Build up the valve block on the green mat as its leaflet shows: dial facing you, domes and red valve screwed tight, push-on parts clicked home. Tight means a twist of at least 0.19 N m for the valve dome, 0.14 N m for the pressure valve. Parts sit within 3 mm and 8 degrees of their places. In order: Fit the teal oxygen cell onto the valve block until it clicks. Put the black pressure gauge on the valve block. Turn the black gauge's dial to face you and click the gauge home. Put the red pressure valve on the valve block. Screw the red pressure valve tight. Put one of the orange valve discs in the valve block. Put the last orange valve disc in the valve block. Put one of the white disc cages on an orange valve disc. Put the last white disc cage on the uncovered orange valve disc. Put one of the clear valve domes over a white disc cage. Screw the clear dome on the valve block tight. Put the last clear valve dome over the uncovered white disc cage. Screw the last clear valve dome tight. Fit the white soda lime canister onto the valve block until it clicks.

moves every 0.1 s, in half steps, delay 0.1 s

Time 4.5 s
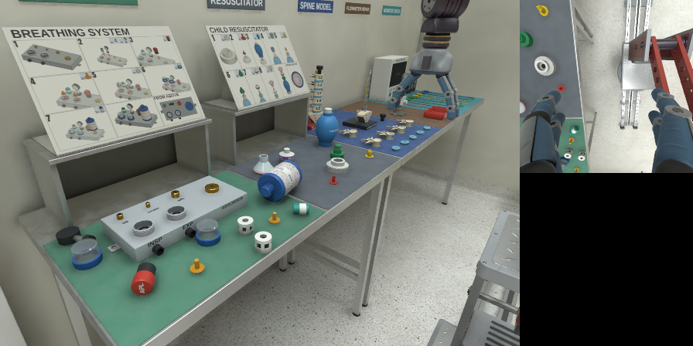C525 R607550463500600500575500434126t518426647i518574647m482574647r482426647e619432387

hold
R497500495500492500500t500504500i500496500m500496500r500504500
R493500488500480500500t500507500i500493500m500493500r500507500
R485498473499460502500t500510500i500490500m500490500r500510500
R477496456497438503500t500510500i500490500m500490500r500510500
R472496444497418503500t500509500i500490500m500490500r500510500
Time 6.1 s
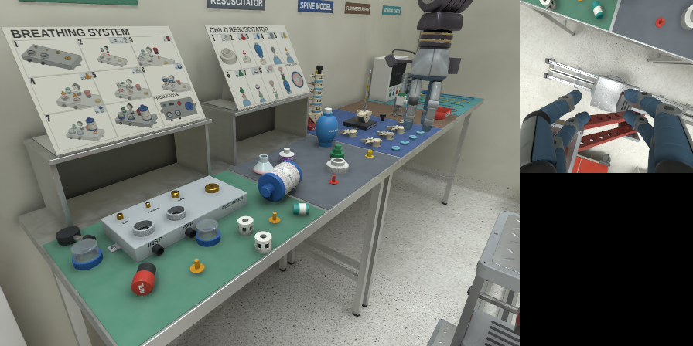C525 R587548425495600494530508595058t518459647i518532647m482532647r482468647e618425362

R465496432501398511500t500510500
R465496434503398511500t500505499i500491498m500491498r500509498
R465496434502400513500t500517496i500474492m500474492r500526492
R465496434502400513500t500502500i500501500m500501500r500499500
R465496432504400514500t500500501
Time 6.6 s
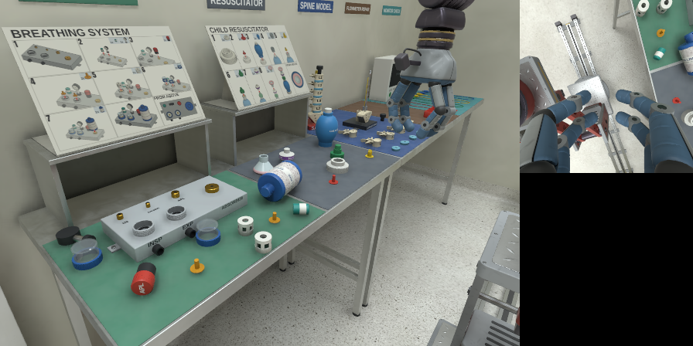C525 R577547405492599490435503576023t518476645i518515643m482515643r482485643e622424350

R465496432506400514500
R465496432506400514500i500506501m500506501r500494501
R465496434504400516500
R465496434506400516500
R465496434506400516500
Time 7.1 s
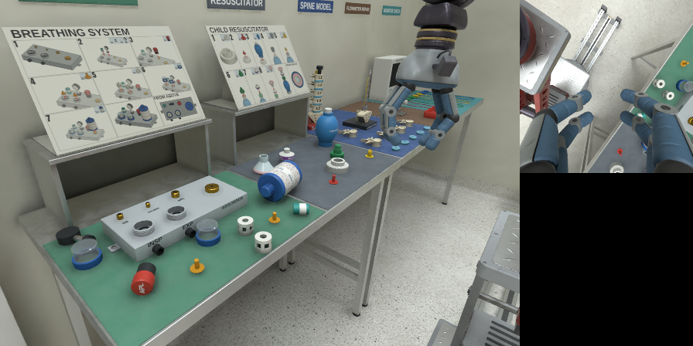C525 R567546387489599487401489495041t518471647i518529647m482529647r482471647e626424344

R465496432508400517500
R465496434507402519500
R465496432507402519500
R465496434509402519500
R465496432509402519500
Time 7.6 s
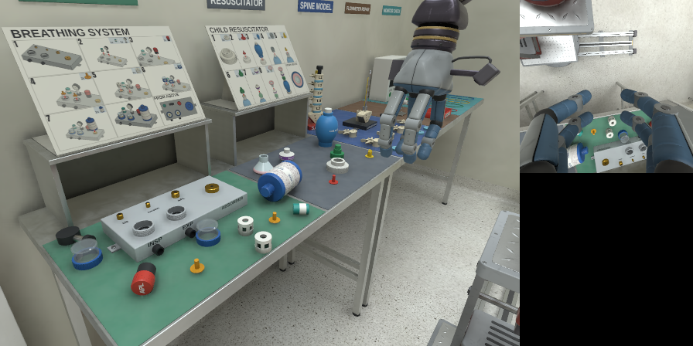C525 R559545371487598484438480424041t518471647i518529647m482529647r482471647e630424342

R465496434510402522500
R465496434510402522500
R465494432510402522500
R465496434510402522500
R466496436510406522500
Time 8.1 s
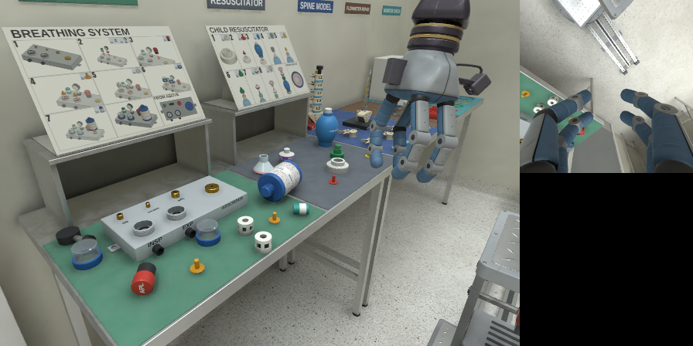C525 R550544353485597481524486404041t518471647i518529647m482529647r482471647e631424344

R469496441511414520500
R476496454508432517500
R484498468505454512500
R492498483502476507500
hold
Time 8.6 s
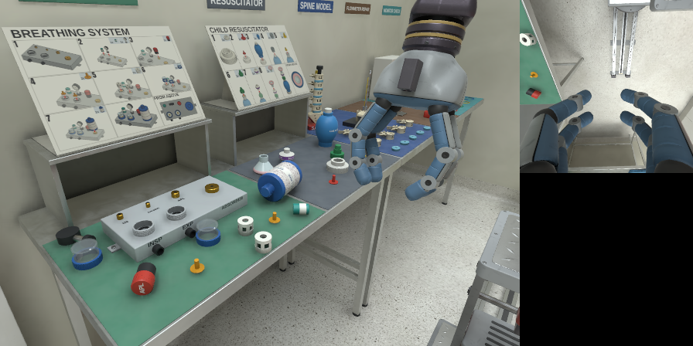C525 R543543341483596479576499435041t518471647i518529647m482529647r482471647e628424345

R500500500499498502500
hold
R500500500
hold
B501500497
B502500489
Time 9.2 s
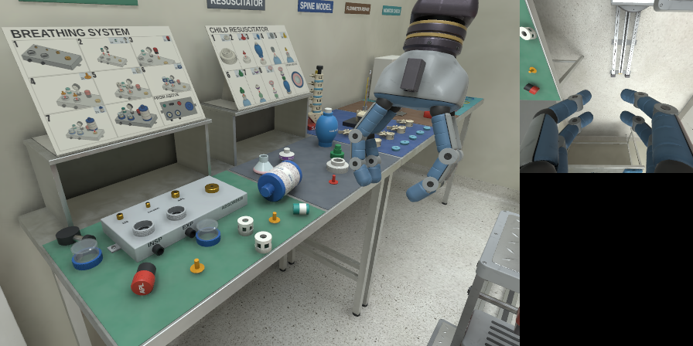C525 R543543341482596479578500437041t518471647i518529647m482529647r482471647e628424345

B504500479
B506500467
B508500457
B510500447
B512501440
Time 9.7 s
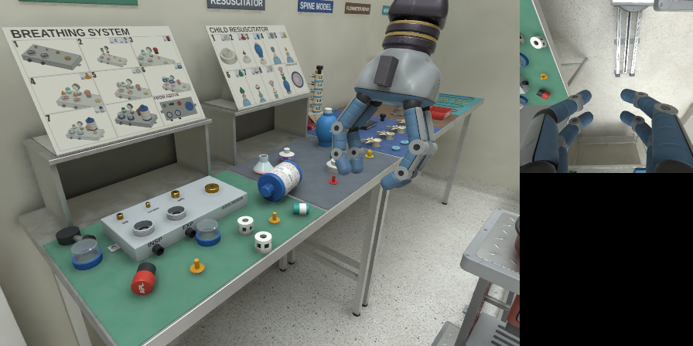C525 R538543350481596480572500430041t518471647i518529647m482529647r482471647e623424347

B514502432
B515503426
B516503422
B516504419
B516506418
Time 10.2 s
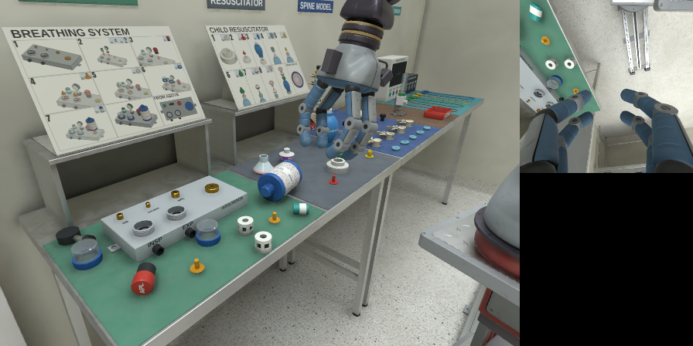C525 R528543376476596486552500415041t518471647i518529647m482529647r482471647e609424352

B516507418
B515507420
B514507423
B512508428
B511508433
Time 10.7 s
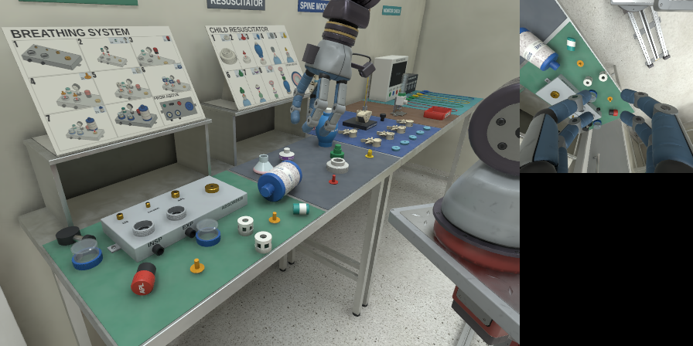C525 R526543410473596494522500403041t518471647i518529647m482529647r482471647e595424362

B509507441
B507506450
B505505460
B504504469
B503503480
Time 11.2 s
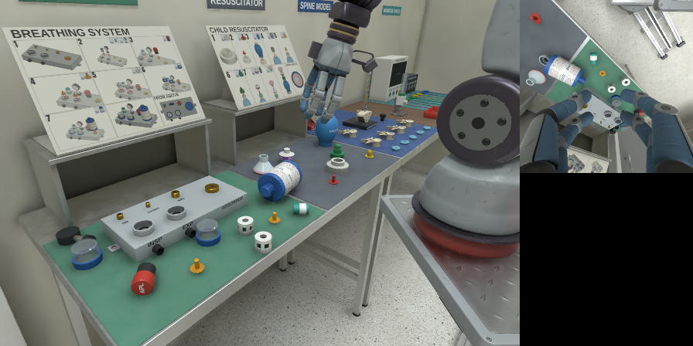C525 R531543427472596499505500400041t518471647i518529647m482529647r482471647e591424367

B501502491
hold
hold
hold
hold
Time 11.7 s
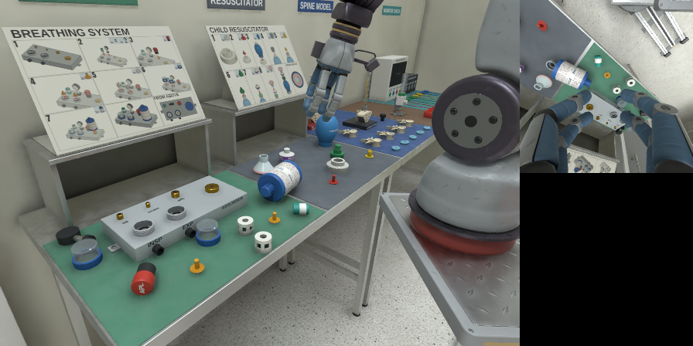C525 R533543431472596500501500400041t518471647i518529647m482529647r482471647e590424368

hold
R500504500496512499500
R499508502492526500500
R501514504485550500500
R501520504481570501500
R500524506475584501500
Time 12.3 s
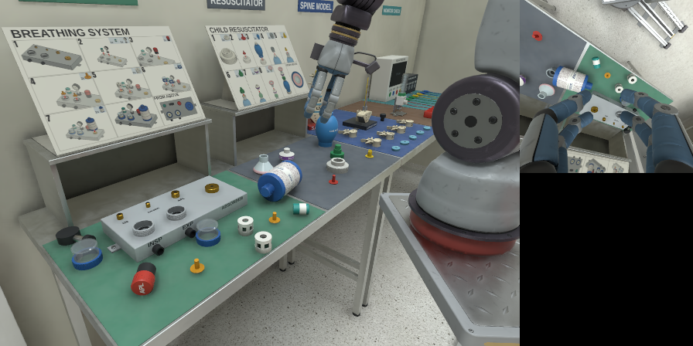C525 R533545431472596500482494402041t518471647i518529647m482529647r482471647e589424370

R500526506473594501500
R500528506471598500500
R500528506471598500500
R500528506471600500500
R502528507471600500500
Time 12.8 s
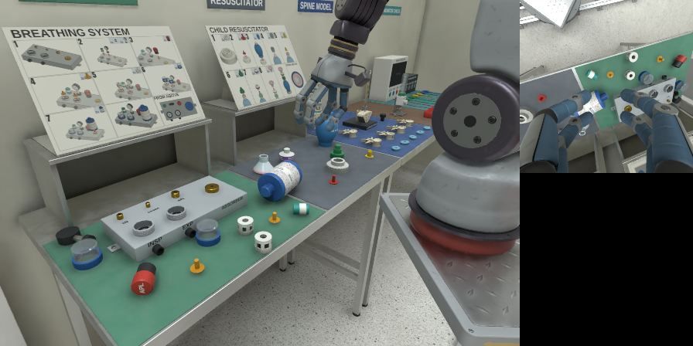C525 R533551433472596499416475451041t518471647i518529647m482529647r482471647e585424376

R500528506471598500500
R500528508471598500500
R500526506471600498500
R502526507471600498500
R500528506473598501500
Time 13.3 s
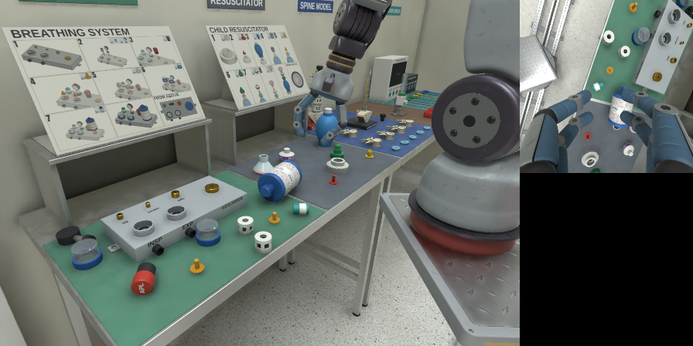C525 R533559435472596499412475542041t518471647i518529647m482529647r482471647e581425384

R502528507473598501500
R501528504471598500500
R500528506471600500500
R500528506473600501500
R500526506473598501500
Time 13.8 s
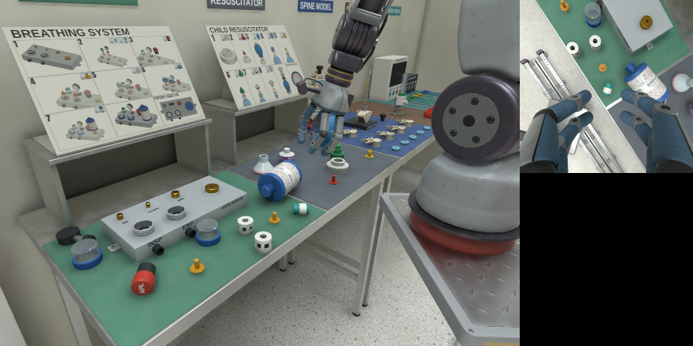C525 R533566436472596499480495598041t518471647i518529647m482529647r482471647e577427392

R500526506471598500500
R502528509471598500500
R502528509471598500500
R500528506473600499500
R500526506473600499500
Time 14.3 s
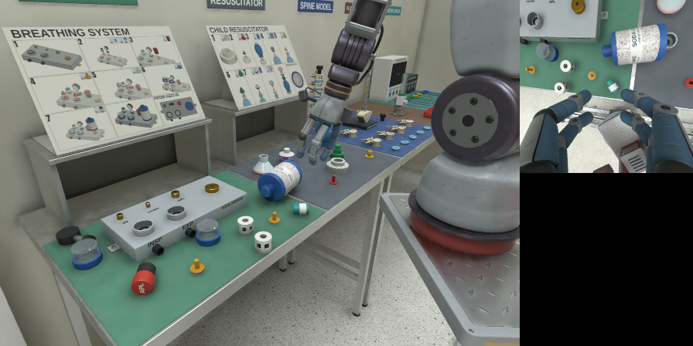C525 R533574438472596499563519575041t518471647i518529647m482529647r482471647e572429400

R500528506471598500500
R500528506471598500500
R500528506473598501500
R500526506473598501500
R500526508471598500500
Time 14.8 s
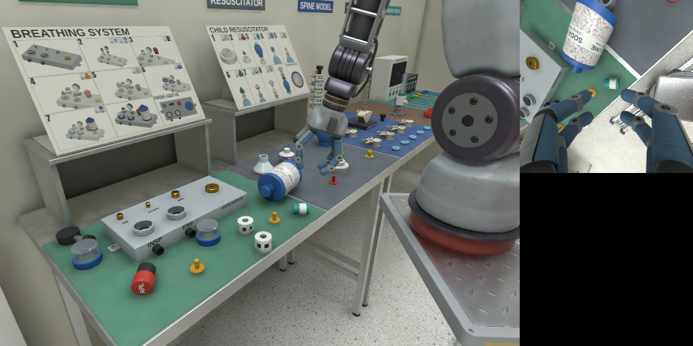C525 R534581440472596500596527491041t518471647i518529647m482529647r482471647e568433408

R500528506471598500500
R500528506473598499500
R500528506473598499500
R500528506473596501500
R500528506477582502500
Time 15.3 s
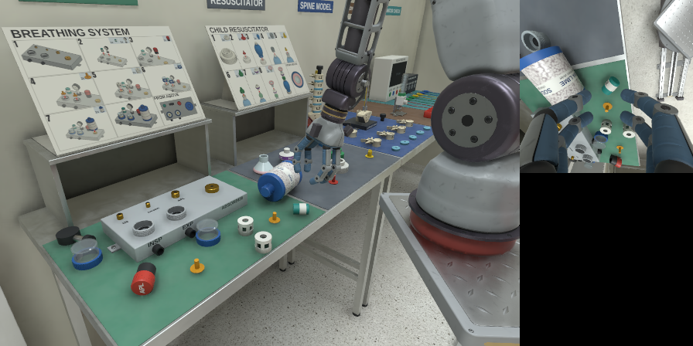C525 R534588441473596500550514415041t518471647i518529647m482529647r482471647e564437416

R496528505482564499500
R495524503488540499500
R498518501494520500500
R500508500
hold
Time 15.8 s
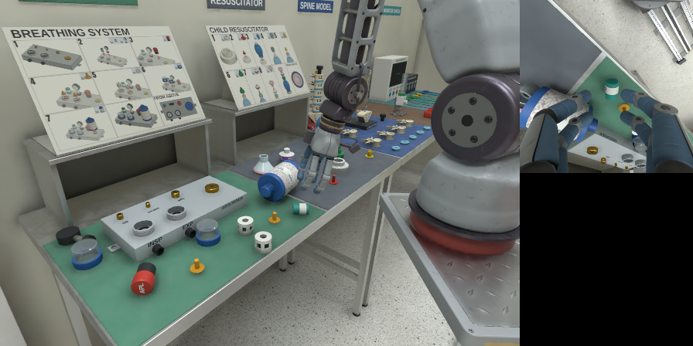C525 R533595442472596499502500400041t518471647i518529647m482529647r482471647e560442424

R500500500500500500500
hold
R500500500
hold
hold
R499506498498500501500
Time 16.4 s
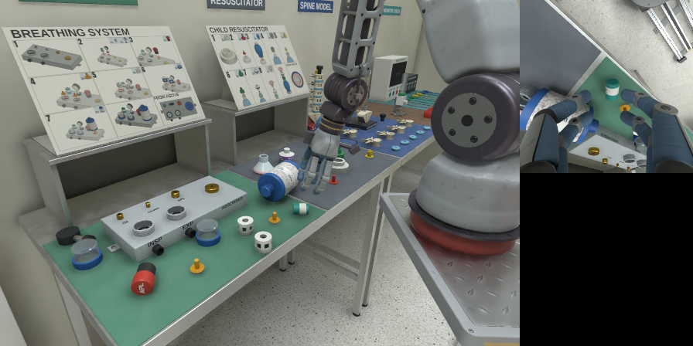C525 R533595442472596499501500400041t518471647i518529647m482529647r482471647e560442424

R497516497495500503500
R495528495491502504500
R494538492486502506500
R492544491486502506500
R490546493488502505500t500502500i500498500m500498500r500502500
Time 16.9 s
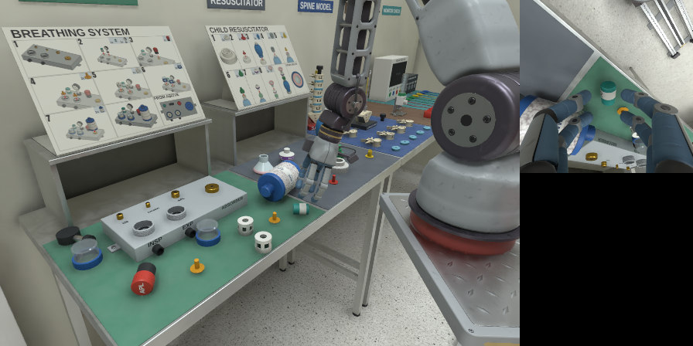C525 R532602441469595492500492400041t518471647i518529647m482529647r482471647e559447430

R489544495t500505500i500495500m500495500r500505500
R488540497t500506500
R491530495t500505500i500495500m500495500r500505500
R493518496t500506500i500495500m500495500r500505500
R496508499t500505500i500495500m500495500r500505500
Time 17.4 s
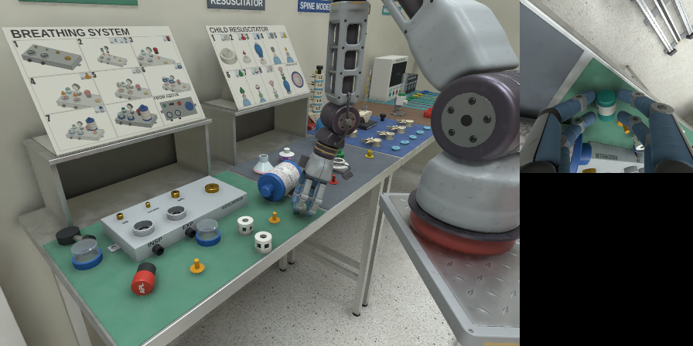C525 R529611439467594489500488401029t518478646i518523647m482523647r482477647e553457440

Rt500502500i500498500m500495500r500505500
Rt500499500i500500499m500495500r500505500
Rm500500499r500505500
Rt500503499i500493498m500495498r500504498
Rt500508498i500487497m500488496r500510496
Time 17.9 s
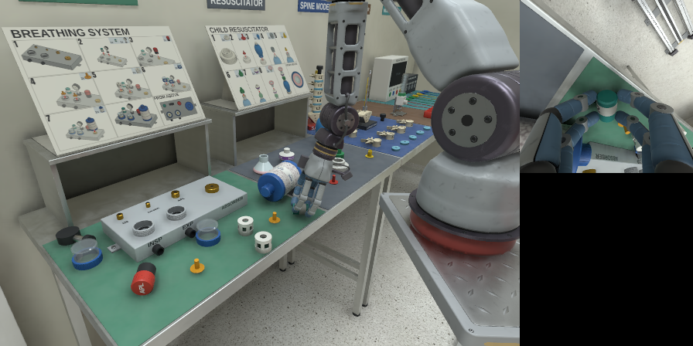C525 R529612439468594489500489401027t518480646i518523646m482521647r482482647e552458440

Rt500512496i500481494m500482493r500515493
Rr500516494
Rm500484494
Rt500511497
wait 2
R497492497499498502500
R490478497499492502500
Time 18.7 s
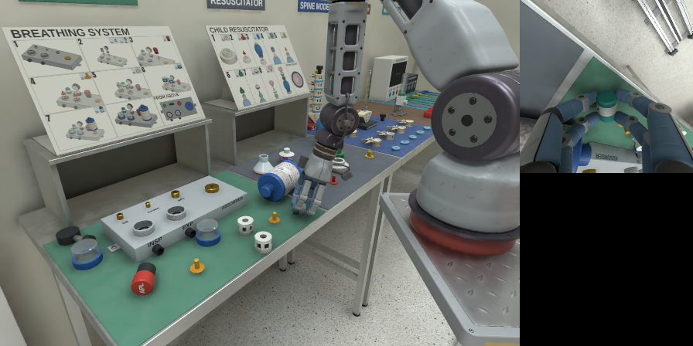C525 R529611439468594489500489401024t518481646i518521646m482518646r482483646e552458440

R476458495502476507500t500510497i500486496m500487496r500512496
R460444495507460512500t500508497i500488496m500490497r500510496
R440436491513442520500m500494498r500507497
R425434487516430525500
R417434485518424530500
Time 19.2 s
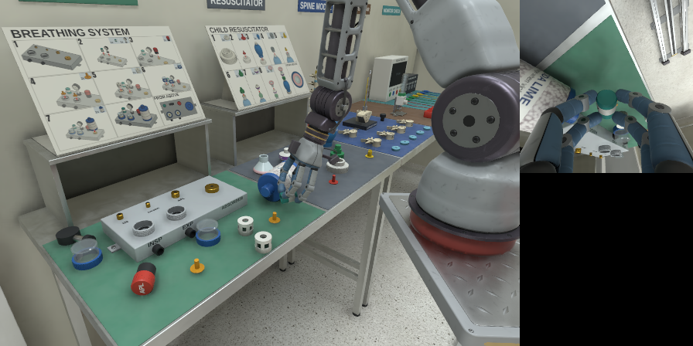C525 R518599438462591483534497406024t518481646i518521646m482516645r482485645e553450431

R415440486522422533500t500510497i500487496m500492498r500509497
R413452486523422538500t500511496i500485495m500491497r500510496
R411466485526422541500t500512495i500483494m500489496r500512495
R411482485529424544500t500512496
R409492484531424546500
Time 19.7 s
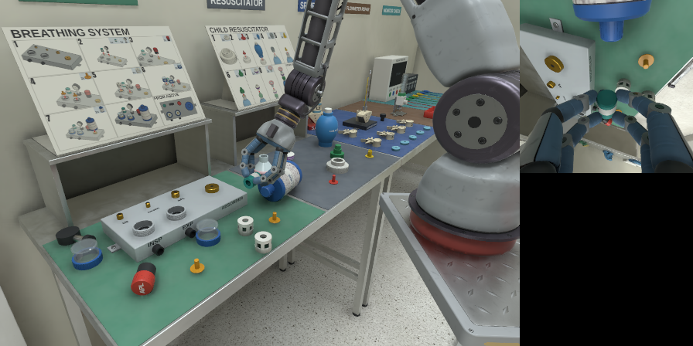C525 R495586433451582471582533454023t518481646i518521646m482516646r482485645e549446423

R409500484534426547500
R407502484536430550500
R407502484537432554500
R408502486540434557500
R409502484542436558500
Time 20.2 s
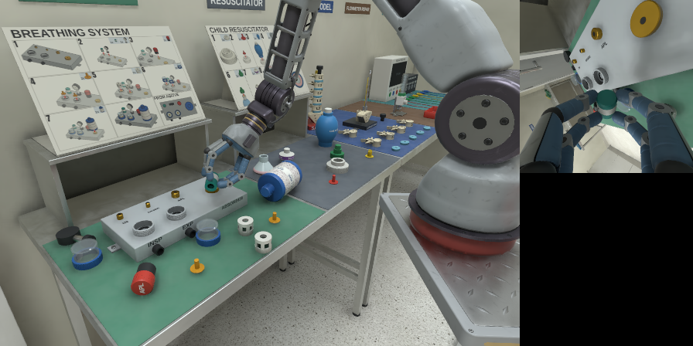C525 R470585428440568458566572524023t519481646i518521646m482516646r482486645e537455425

R407502484544440558500
R407506484545444561500
R409508484547446563500
R409516484548448566500
R407522484550452566500
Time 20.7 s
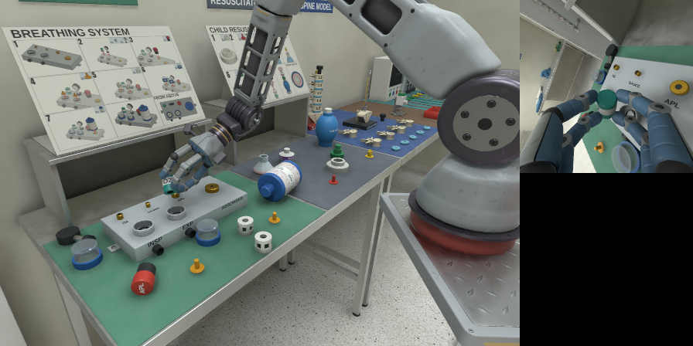C525 R446586424432552448498569573023t519481646i518521646m482516646r482486645e524468427

R407528484551456569500
R411530485549460568500
R420532488545468561500
R434530490538476550500
R457524492526486534500
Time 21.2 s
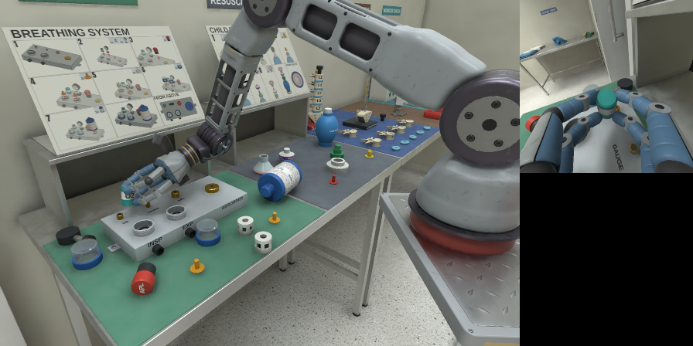C525 R421594419427534441441511580023t519481646i518521646m482516646r482486645e508491428

R476518495513494520500t500510496i500486495m500492497r500510496
R492508500506498510500t500508497i500488497m500495499r500507498
hold
R502500501
Rr500507497
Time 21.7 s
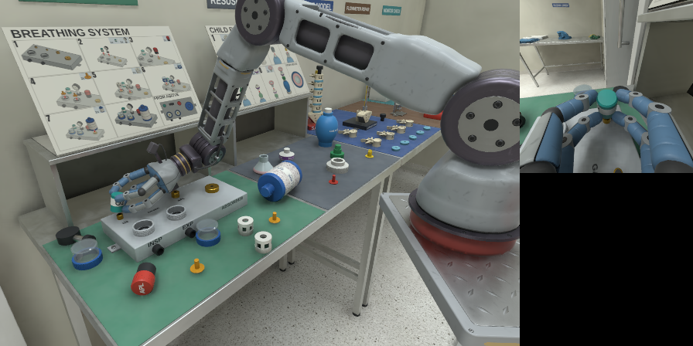C525 R418596419425531441438500578024t519481646i518521647m482516646r482486645e506495428

hold
hold
hold
R498494499503500497500
R497488497506500493500
R495480495510500488500
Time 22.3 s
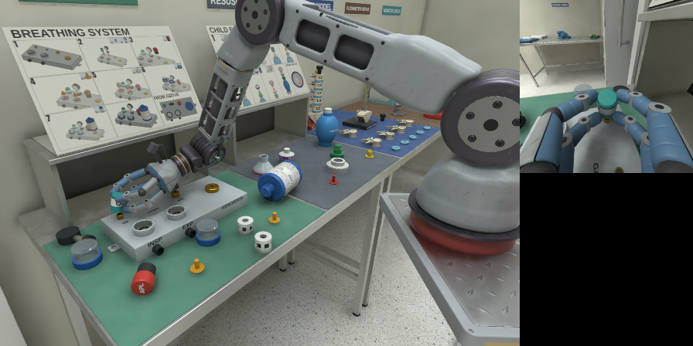C525 R418596419426532441438500578024t519481646i518521647m482516646r482486645e506495427

R491480493513500483500
R490484491516498480500
R492492491516498480500
R495500495512500487500
R497504497506500493500
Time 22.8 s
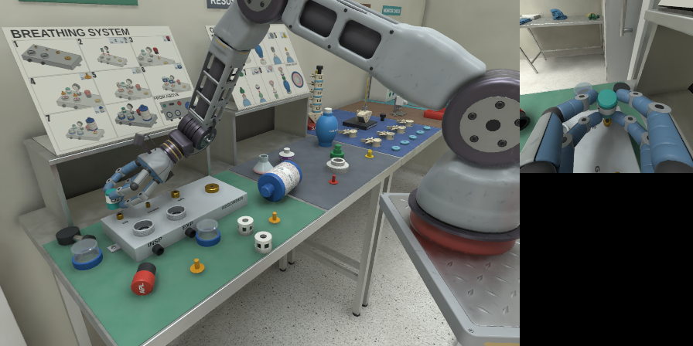C525 R416592417433550446437500578024t519481646i518521647m482516646r482486645e507484421

R498504499503500497500
hold
hold
hold
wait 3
R502504501
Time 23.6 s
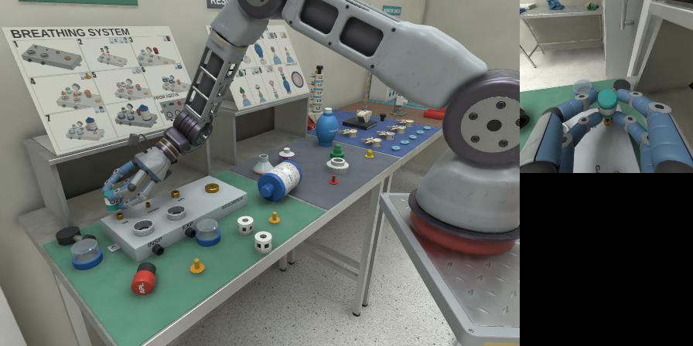C525 R416593417434553447437500578024t519481646i518521647m482516646r482486645e507484420

R505510504
R507514506499500502500
R509516507501500502500
R507516504
R505512504
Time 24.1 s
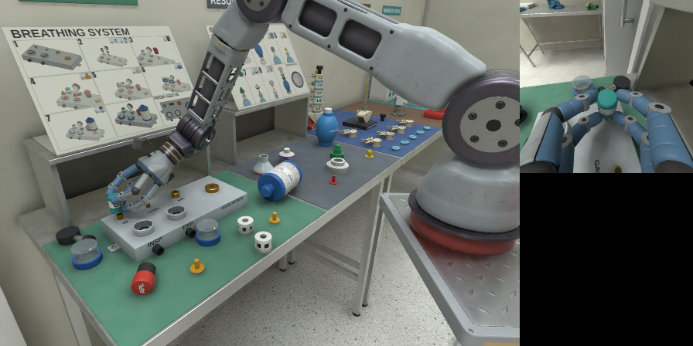C525 R418596418433552447437499578024t519482646i518521647m482516646r482486645e507486422

R503506503
hold
hold
Ri501487495m501495498r501507497
hold
R500506500499500502500
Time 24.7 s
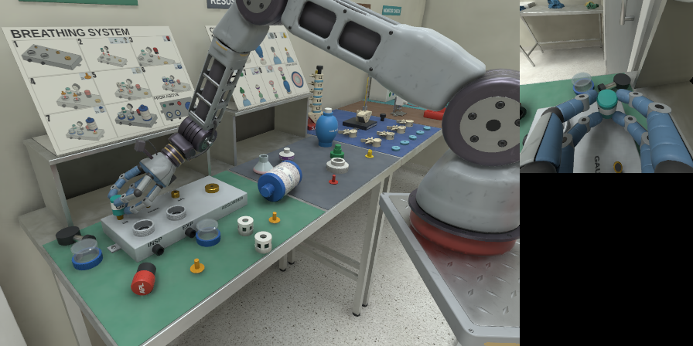C525 R418597418433552447437498578024t519481646i518521647m482516646r482486645e506486422

R500510500
R498512499
R499510498
R501512498
R500512500
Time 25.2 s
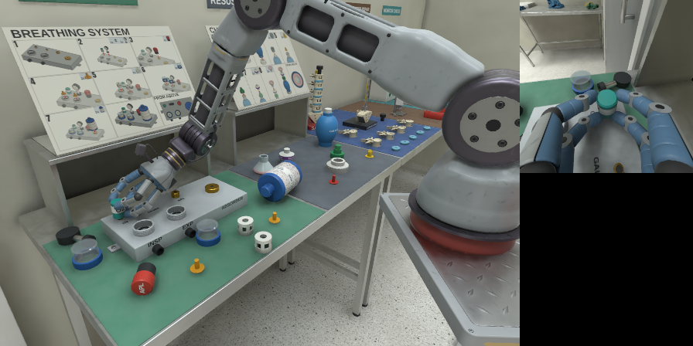C525 R418600418433552447437498578024t519481646i518521646m482516646r482486645e506488423

R500510500
hold
Rt499509496i501486496m501494498r501507497
Rt499510496i501485495m501492498r501509497
Rt500512495i501483494m501490497r501510496
R500504500t500506498i501490497m500495498r501506498
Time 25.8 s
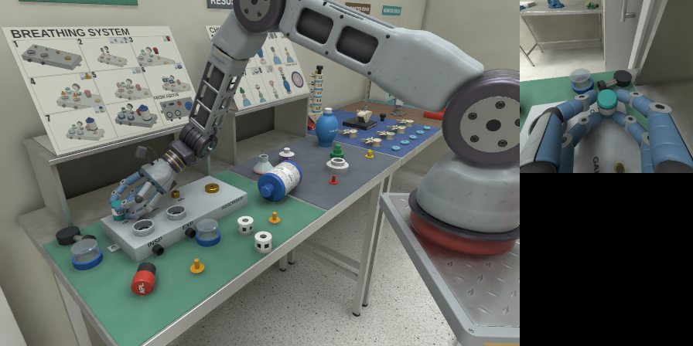C525 R418601418433552447437498578023t518482646i518521646m482516646r482486645e505490423

Rt500501500i500499500m500499500r500501500
Rt500499500i500501500m500501500r500499500
Rt500499500
Rt500499500i500501500m500502500r500498500
Rt500499500m500503500
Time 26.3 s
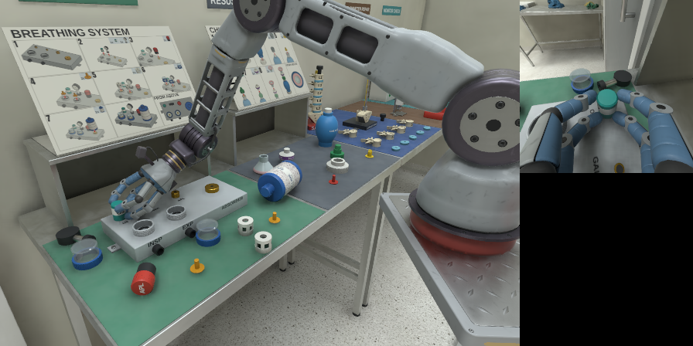C525 R418601418433552447437498578027t518480646i518523647m482517646r482486645e505490423

Rt500496500i500504500m500506501r500494501
Rm500507501r500493501
Rt500498500i500502500r500493501
Rm500506500r500494501
R500498500i500498500r500494501
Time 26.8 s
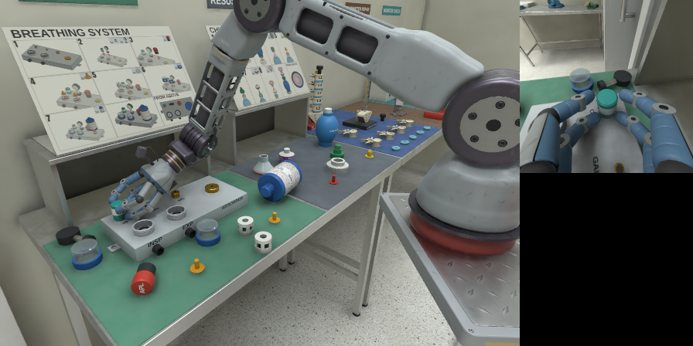C525 R418601418433552447437498578034t518476646i518526647m482522646r482482645e505490423

R501490498
R501486498t500502501i500497500m500498501r500499502
Rt500504500i500495500m500492501r500502501
Rt500505500i500495500m500491500r500503501
Rt500506500i500495500m500495500r500505500
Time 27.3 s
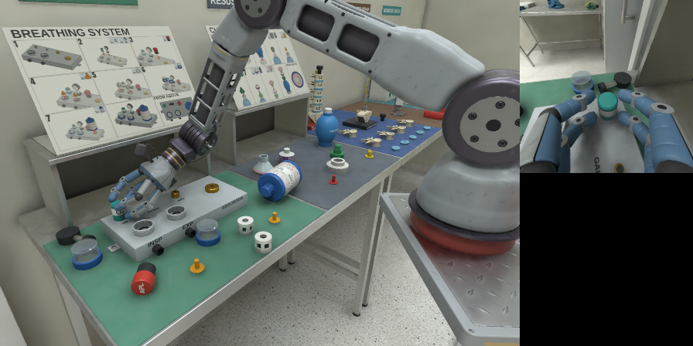C525 R418599418433552447437498578029t518478647i518523647m482523647r482478646e506488423

Ri500495500m500496500r500505500
Rt500503499i500494498m500494498r500505498
Rt500511495i500482493m500482493r500515494
R500500500t500515493i500478490m500477490r500519491
Rt500513494i500482492m500480491r500516493
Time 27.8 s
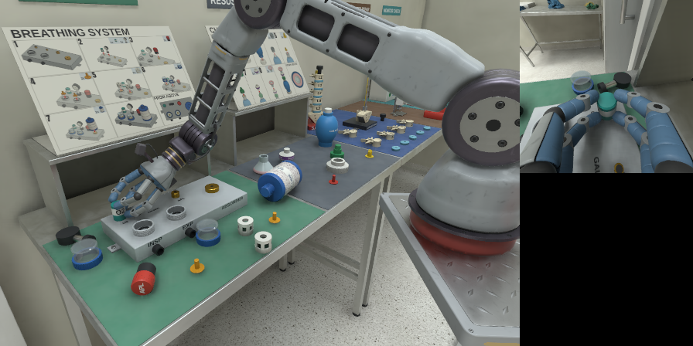C525 R418599418433552447437498578018t518483646i518518646m482516646r482485645e506488423

Rt500511495i500483493
Rt500511495r500517493
Rt500512495i500483493m500479490r500517492
Ri500482493r500518492
R500502500
R500508500t499514494i500479491m500476488r500521490
R500512500t499516493i500477490m500473487r500524488
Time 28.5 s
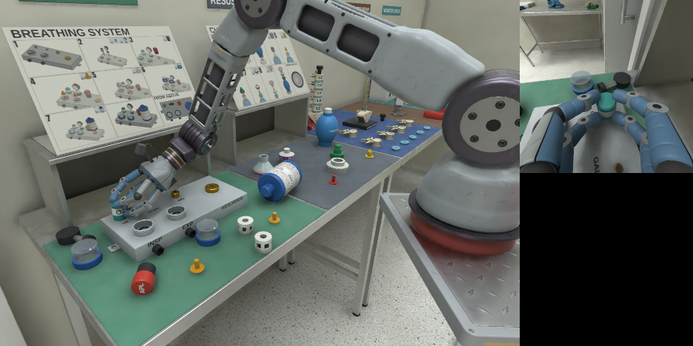C525 R418599418433552447437498578015t519485645i518516645m482516646r482485645e506488423

R501516498t499517492i500475488m500471485r500527486
R501520498
R501524498r500526486
R501528498m500472486r500524488
hold
